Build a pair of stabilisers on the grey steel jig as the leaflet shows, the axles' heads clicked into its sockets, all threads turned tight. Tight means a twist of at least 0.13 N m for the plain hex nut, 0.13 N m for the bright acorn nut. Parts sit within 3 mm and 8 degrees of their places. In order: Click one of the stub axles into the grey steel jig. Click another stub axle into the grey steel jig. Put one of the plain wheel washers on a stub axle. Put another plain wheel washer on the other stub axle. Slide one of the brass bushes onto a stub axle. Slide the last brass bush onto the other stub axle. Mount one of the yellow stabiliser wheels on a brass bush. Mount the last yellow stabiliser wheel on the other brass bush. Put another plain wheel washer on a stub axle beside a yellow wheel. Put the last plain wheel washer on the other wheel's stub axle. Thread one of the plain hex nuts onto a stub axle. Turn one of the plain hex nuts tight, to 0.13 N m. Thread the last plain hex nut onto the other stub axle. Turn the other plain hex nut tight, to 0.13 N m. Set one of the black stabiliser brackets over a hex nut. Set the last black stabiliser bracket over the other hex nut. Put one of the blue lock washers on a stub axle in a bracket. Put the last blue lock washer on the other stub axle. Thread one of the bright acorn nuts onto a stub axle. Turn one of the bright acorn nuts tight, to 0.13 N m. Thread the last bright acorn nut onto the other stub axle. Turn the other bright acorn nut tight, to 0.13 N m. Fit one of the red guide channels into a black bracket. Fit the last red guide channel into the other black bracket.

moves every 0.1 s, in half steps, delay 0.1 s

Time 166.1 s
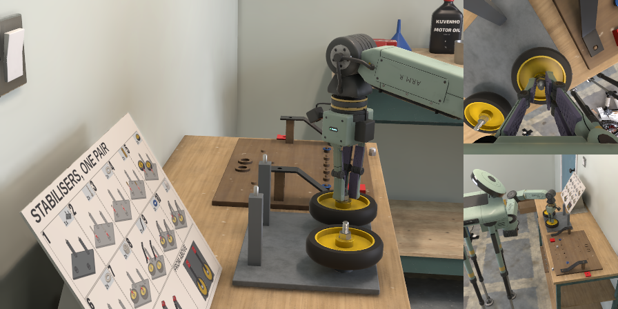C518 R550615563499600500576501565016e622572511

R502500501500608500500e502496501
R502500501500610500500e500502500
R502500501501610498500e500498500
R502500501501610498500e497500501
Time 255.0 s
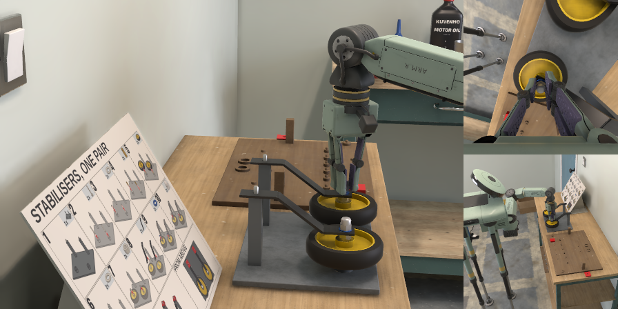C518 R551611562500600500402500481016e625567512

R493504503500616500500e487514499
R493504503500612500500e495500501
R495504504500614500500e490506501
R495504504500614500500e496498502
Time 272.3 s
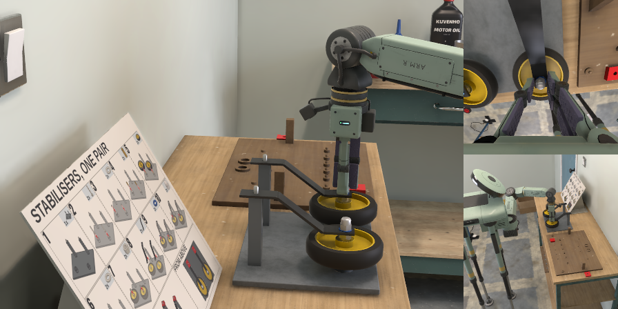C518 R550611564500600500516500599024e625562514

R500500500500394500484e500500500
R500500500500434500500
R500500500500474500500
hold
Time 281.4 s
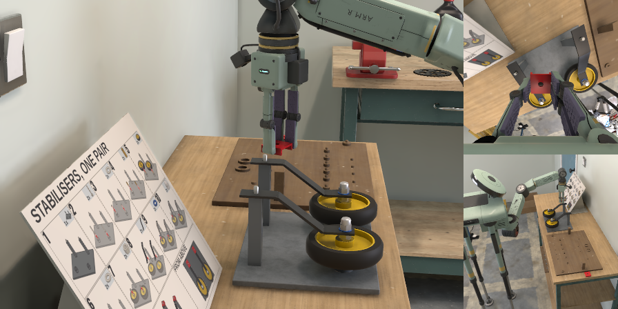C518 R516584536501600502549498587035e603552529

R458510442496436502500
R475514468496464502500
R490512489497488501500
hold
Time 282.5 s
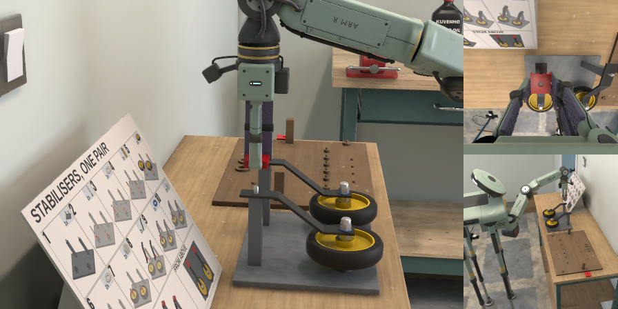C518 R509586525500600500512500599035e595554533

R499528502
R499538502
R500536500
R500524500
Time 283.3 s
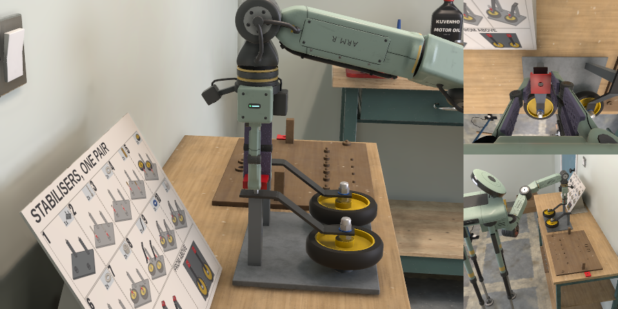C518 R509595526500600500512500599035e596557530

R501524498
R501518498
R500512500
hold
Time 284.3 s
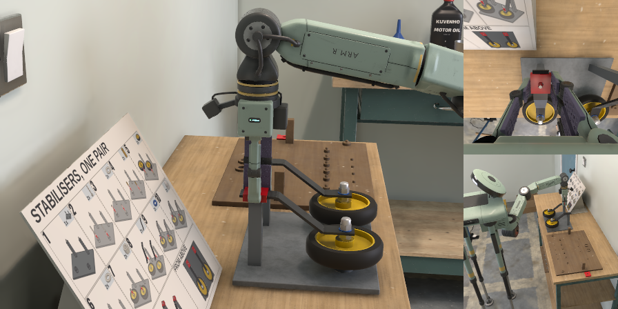C518 R509600526500600500512500599035e598559528

hold
hold
hold
R500490500
R500470500
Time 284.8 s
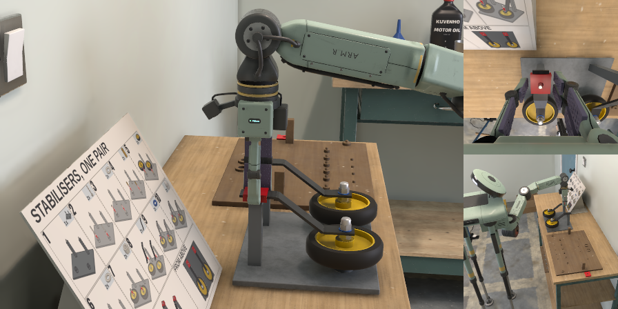C518 R509601526500600500512500599046e598559528

R503460525500506500503
R509466569500516500500
R517480606500526500500
R520490625500530500500e502490504
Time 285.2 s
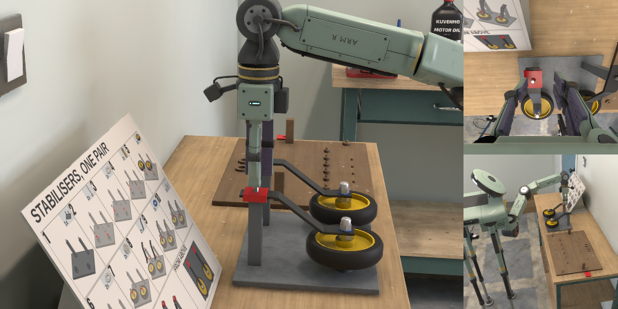C518 R510594532500600500517500598049e597556530

R520496632500530500500e491506504
R521502635500532500500e479508511
R520504632501532498500
R519506631501530498500
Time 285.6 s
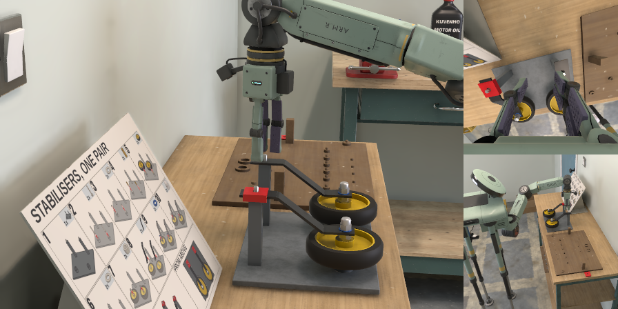C518 R513593560499600499539501592049e596555531

R521506635503532499500
R521508635503532499500
R520508632501532498500e452514541
R520508629500530500500e443524547
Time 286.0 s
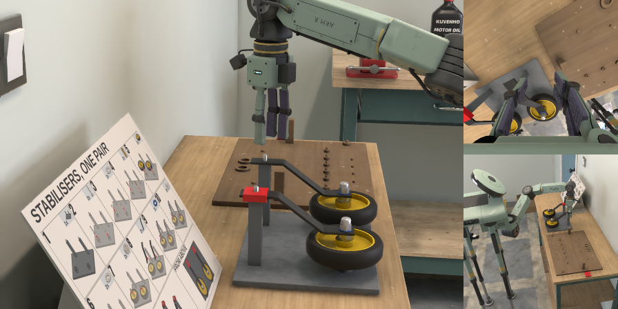C518 R517594588500600500559501581049e589555538

R520512632502530501500
R520512632503532499500
R521512630501532498500
R520512629500530500500
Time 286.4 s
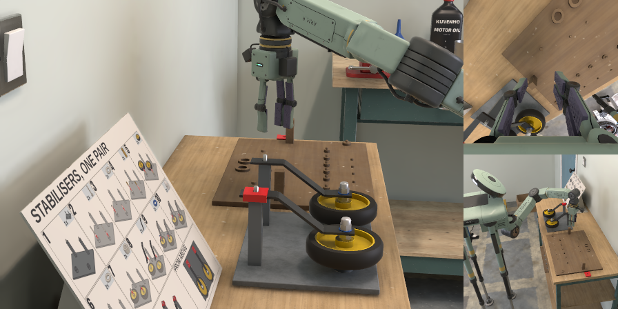C518 R521596616500600500576500565049e577558550

R520512629502530501500
R520514632502532501500
R519516631502532501500
R520516629500530500500
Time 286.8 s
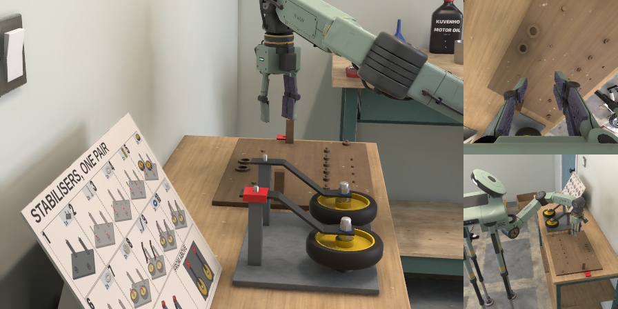C518 R524599644500600500589500546049e568558568

R520518632500530500500
R520518629502530501500
R520520632502532501500
R519522626502530501500
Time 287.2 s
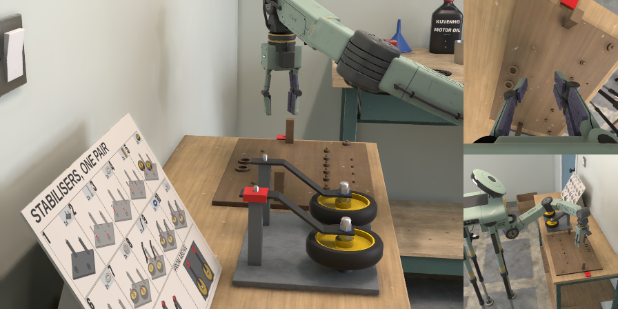C518 R528603672500600499597500524049e562561592

R520526632502530501500
R518528628502530501500
R517536618502528501500
R515546605502526501500e531526599
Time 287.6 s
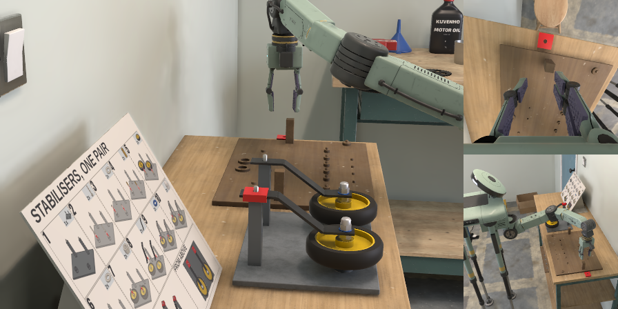C518 R531608699501600499600499502049e563566618

R510554572502518501500
R504554533
R497554505
R495552497
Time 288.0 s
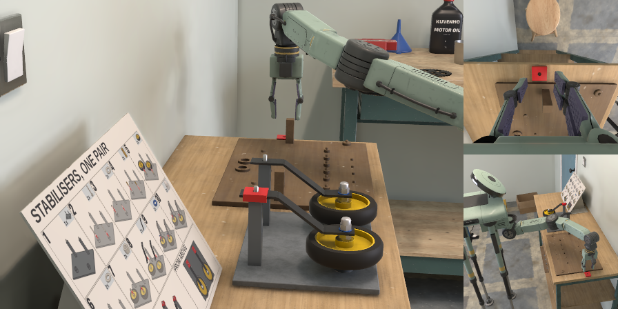C518 R534619716501600499599499489049e567572634

R498542499502500501500
R500526500
R498508499
R498502499
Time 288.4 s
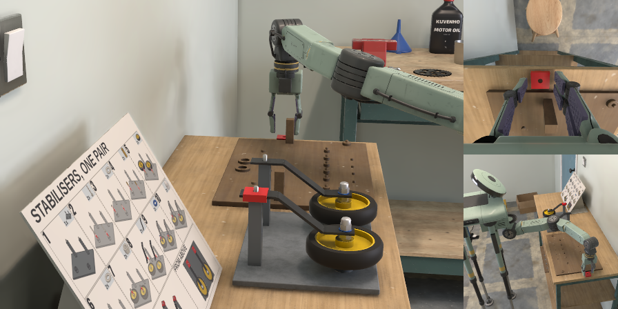C518 R533627715500600500599500489049e565576631

hold
hold
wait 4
R500508500
R501514498
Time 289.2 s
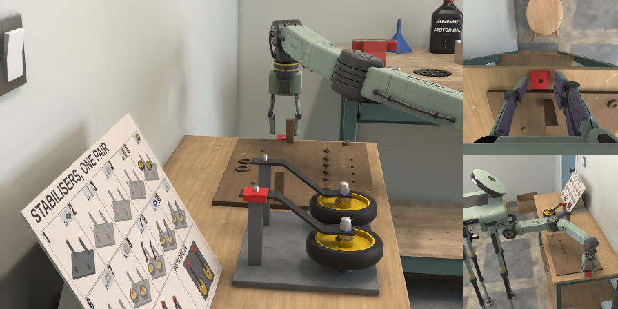C518 R533628715500600500599500489049e565576631

R501518498
R500518500
R499514502
R500510500500500500480
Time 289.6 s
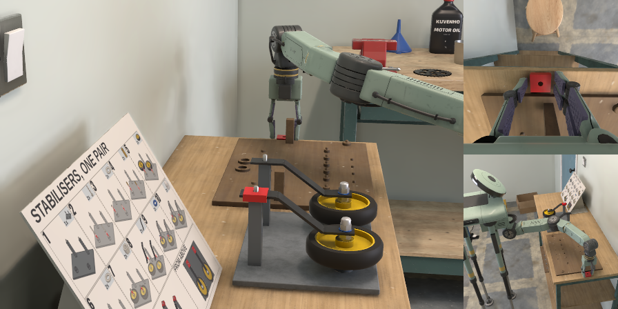C518 R533631715500600500599500489049e564577631

hold
hold
hold
hold
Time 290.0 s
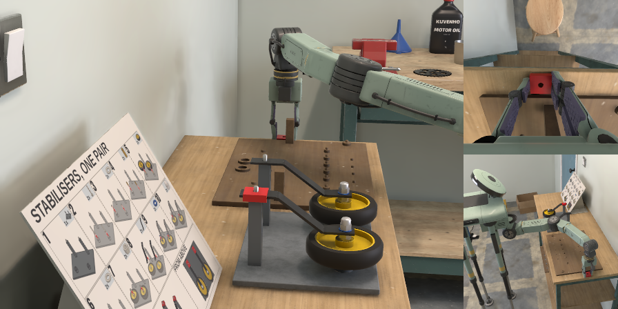C518 R533632715500600500599500489037e564578630

hold
hold
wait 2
R500496500500500500490
R500488500
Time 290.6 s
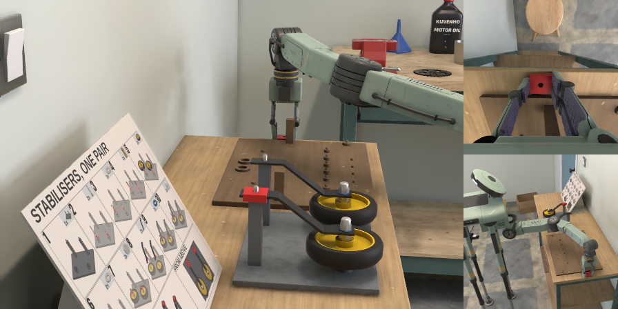C518 R533632715500600500599500489037e564578631

R500476500
R500462500
R496436495
R489412487
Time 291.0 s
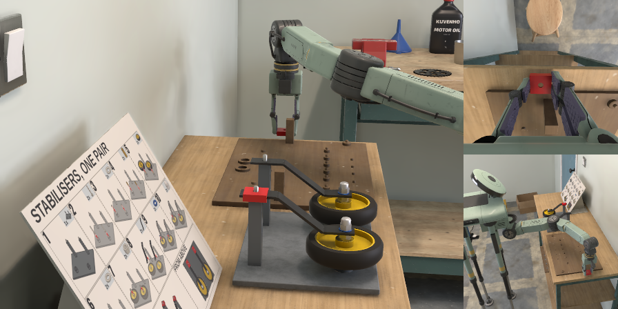C518 R533626715500600500599500489037e565576631

R477404469
R465416450
R455470435500500500500
R453526431
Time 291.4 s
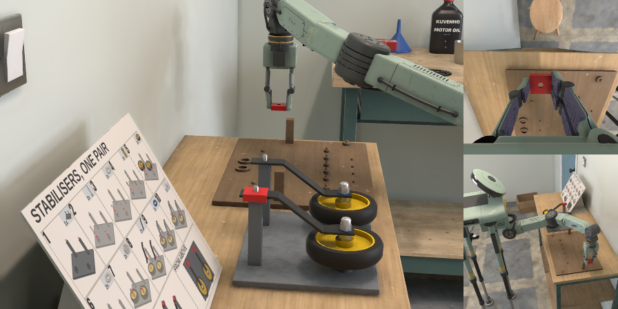C518 R528608707500600500599500489037e566567629

R465568450
R482582475
R495578492
R498564496
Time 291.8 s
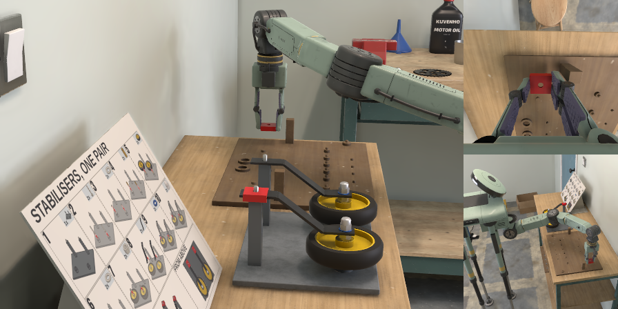C518 R522622698500600500599500489037e561572618

R500538500
R500518500
hold
R500502500500500500512
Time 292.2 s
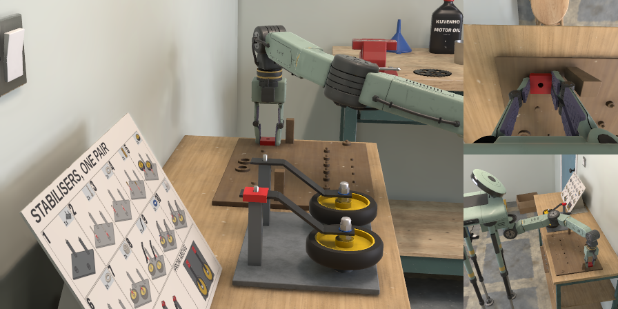C518 R522629698500600500599500489037e559576616

hold
hold
hold
R500496500
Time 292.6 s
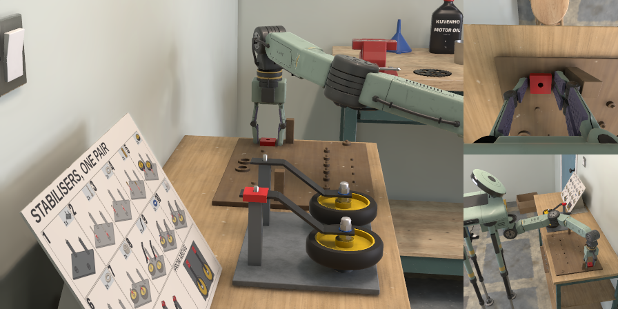C518 R522629698500600500599500489049e559576616

R500470500
R500440500
R500418500
R500418500500506500497
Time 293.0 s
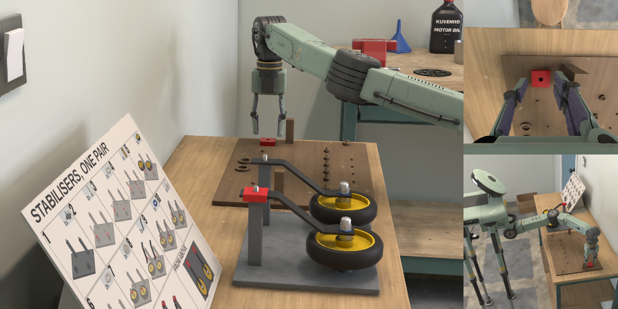C518 R521621698500600500599500489049e560573617

R500446500500536500500
R501478498500568500500
R500502500500586500500
R500514500500590500500
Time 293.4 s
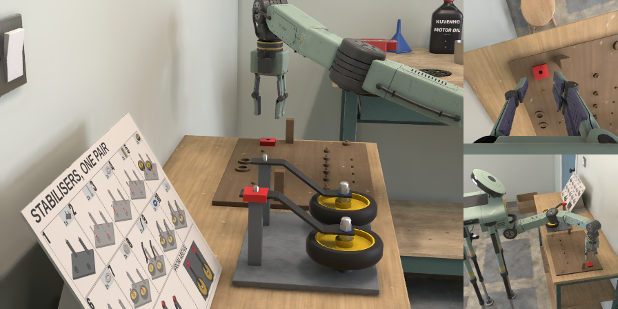C518 R522611698500600500590500457046e562569619

R500520500500590500500
R499524497499592502500
R499526497500592500500
R501530498500590500500
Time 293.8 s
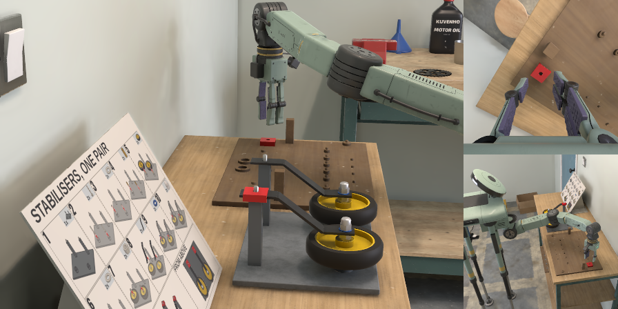C518 R522615698500600500544500410046e561572618

R500540500500580500500
R500542500500564500500
R500532500500540500500
R500516500
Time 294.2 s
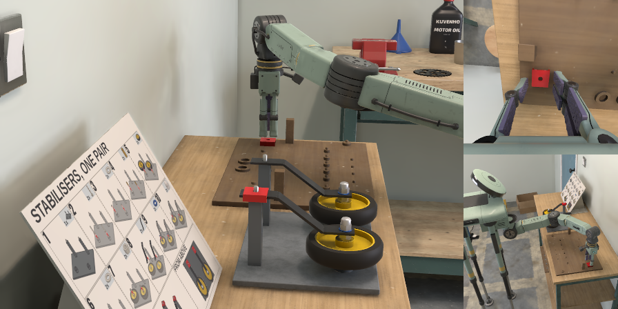C518 R522623697500600500492500400046e559577617

hold
R500502500
hold
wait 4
R500506500
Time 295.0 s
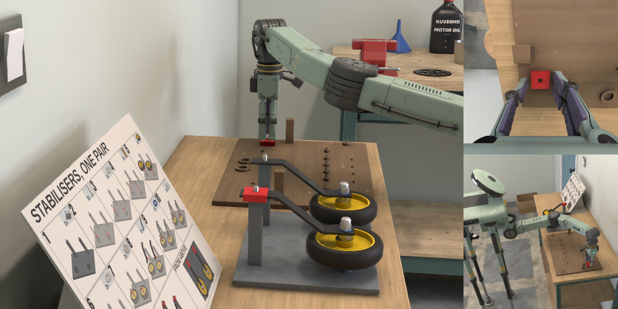C518 R522625697500600500489500401046e559578616

R499512502
R499516502
R502516501
R500512500
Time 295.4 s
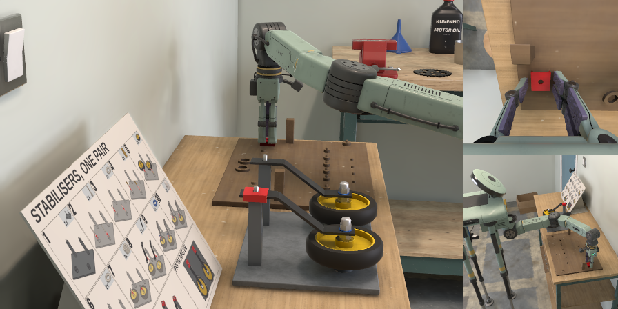C518 R522627698500600500489500401046e559579616

R500508500500500500480
hold
R500502500
hold
